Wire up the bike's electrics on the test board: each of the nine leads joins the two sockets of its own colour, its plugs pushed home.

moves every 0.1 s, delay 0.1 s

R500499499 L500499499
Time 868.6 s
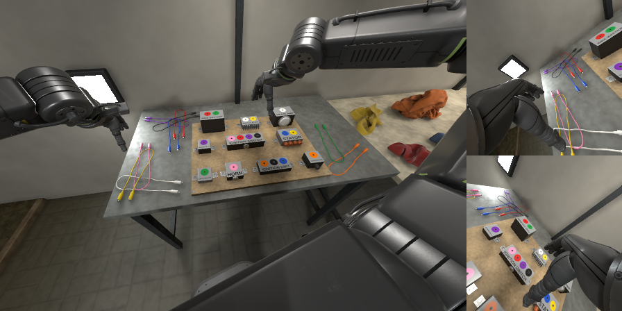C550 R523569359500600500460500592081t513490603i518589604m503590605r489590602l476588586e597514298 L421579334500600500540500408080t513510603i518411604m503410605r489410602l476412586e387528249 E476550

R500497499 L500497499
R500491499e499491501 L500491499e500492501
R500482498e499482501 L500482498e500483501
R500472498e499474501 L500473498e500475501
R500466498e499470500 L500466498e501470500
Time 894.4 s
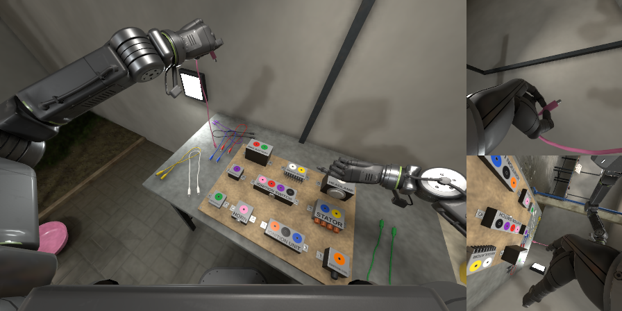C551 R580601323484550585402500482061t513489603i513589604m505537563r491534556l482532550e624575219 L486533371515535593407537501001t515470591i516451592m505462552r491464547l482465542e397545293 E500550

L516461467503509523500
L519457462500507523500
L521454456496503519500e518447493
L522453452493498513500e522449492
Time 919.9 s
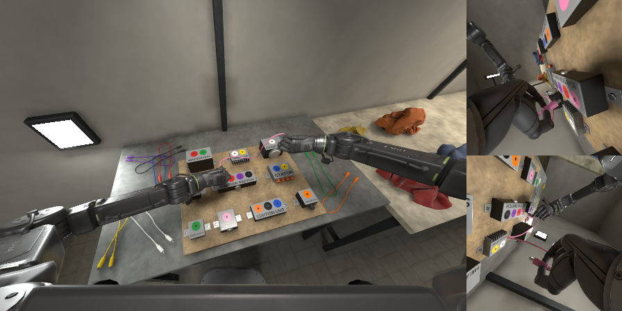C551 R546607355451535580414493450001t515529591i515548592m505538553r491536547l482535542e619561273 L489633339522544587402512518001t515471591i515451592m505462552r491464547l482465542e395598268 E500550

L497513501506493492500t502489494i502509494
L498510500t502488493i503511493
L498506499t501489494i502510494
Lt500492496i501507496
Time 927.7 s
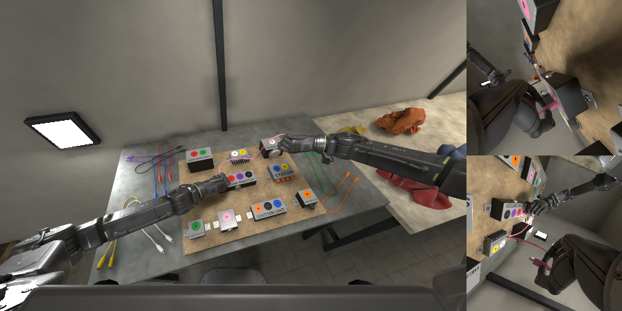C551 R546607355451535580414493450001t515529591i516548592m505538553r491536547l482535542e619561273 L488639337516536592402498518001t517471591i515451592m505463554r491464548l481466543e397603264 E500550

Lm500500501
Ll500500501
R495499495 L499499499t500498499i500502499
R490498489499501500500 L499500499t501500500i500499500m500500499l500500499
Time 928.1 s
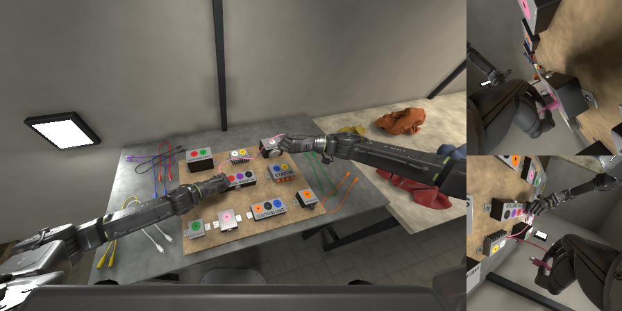C551 R546607355451535580414493450001t515529591i516548592m505538553r491536547l482535542e619561273 L488639337516536592402498518001t517471591i515451592m505463555r491464548l482466544e397603264 E500550

R481501480 L497496495t501501500l500500499
R473505472499502499500 L495490488500501500500t500502500i500498500
R465511464499502499500 L488481480499506500500t500503500i500498500
R459515458498502499500 L480474475498511500500t498506500i499494500m500500503r500500502l501501502
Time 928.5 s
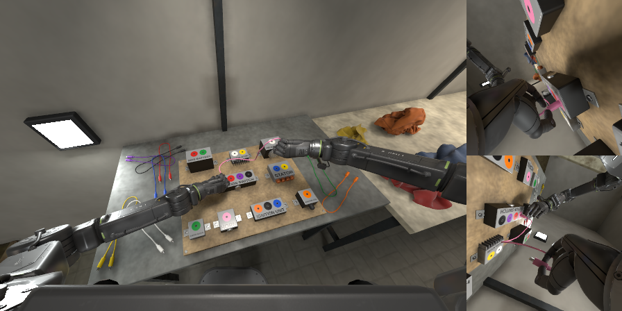C551 R538608348453536580412493452001t515529591i516548592m505538553r491536547l482535542e620562271 L487637334518536592402498519003t517472591i515449592m505463554r491464548l482466543e394601263 E500550

R455518453498502499500 L468470472497517501500t497511499i498489499m500500505l501502502
R454519452 L458469470496522501500t497514500i498485499m500500505r500502503l501501504
R454520452499502499500 L449470470495524501500t496514501i498486499m500500505r500501503
R454521452498502500500t502513493i503485490 L444472471495525501500t498509500i499491500m500500504r500500503l500500503
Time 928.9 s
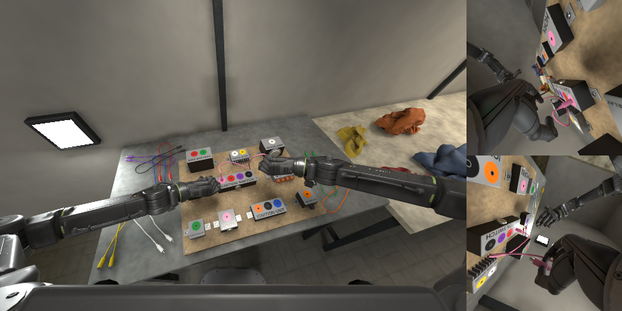C551 R524615333455538581411493454001t515529591i516548592m505538553r491536547l482535542e619569269 L476627325537540584409498541025t514486591i513434592m505463559r492466552l482467547e381579263 E500550

R455521452498502500500 L441474472495525501500t498505500r500500503e475433477
R455522451 L441478472495525502500t500502499
R455523452499502499500 L442482472495525503500t500501500l500500501
R456524453499502499500 L445485474495526504500r500500501l500500501
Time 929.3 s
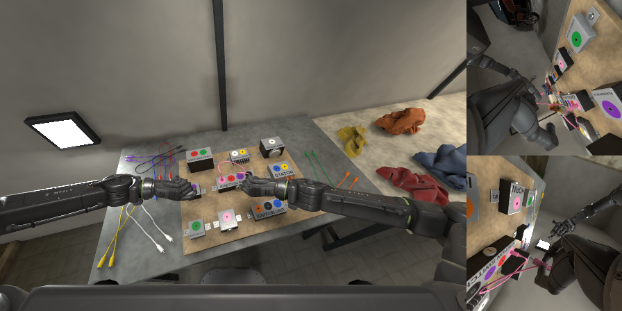C551 R509622318457540581410493456001t515529591i516548592m505538553r491536547l482535542e615585267 L458619315557543569423499564031t513491591i513430592m505463562r492466554l482467549e373560254 E500550

R459523457498502499500e473552485 L452488478495524504500l500500501
R464522462498502500500e473547483 L461491484496522503500r500501501
R472521469 L472493489496517503500
R479520476499501500500 L483495493497513502500
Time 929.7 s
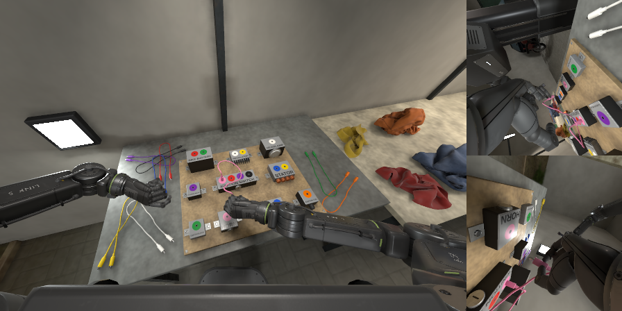C551 R496630305460542581409492459001t515529591i516548592m505538553r491536547l482535542e606601262 L445616309571548551442500581032t513491591i513430592m505463562r492466555l482467550e372557249 E500550

R487518484499501500500 L491497496498509502500
R493516490
R497511495 L499499498
hold
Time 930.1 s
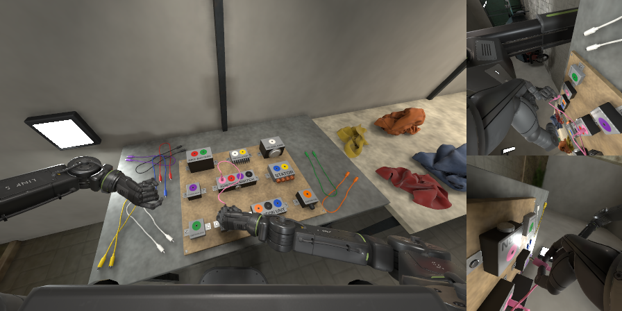C551 R493636301461543581409492460001t515529591i516548592m505538553r491536547l482535542e602607258 L442615308574550545448500586032t513491591i513430592m505463562r492467556l482467550e372557250 E500550

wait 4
R501500499
R502500499 L502500499
hold
hold
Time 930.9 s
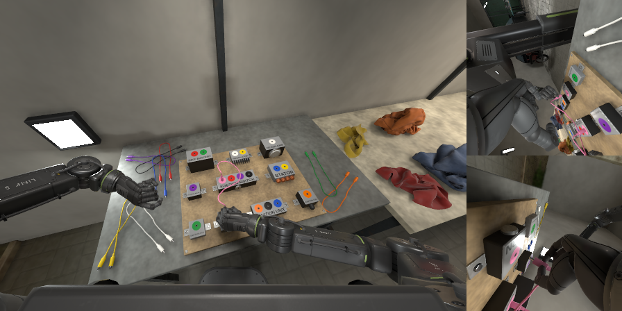C551 R493636301460543581409492460001t515529591i516548592m505538553r491536547l482535542e602607258 L442615308574550545448500586032t513491591i513430592m505463562r492467556l482467550e372557250 E500550

hold
L501499499
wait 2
R502503499501500499500
R503507499503499499500
R503511499504499498500
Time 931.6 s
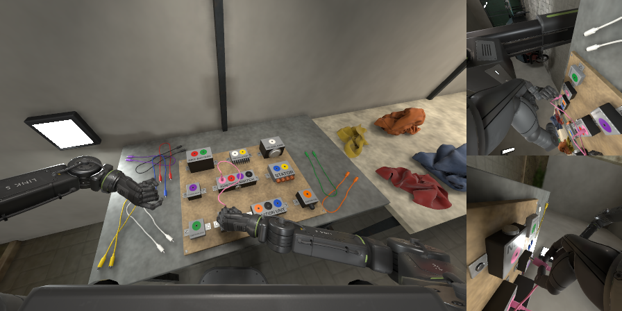C551 R493637301461542582409493459001t515529591i516548592m505538553r491536547l482535542e602607258 L443615308574550545448500586032t513491591i513430592m505463562r492467556l482467550e372557250 E500550

R503512499504499498500
R502510499
R501507499
R501504499501500500500
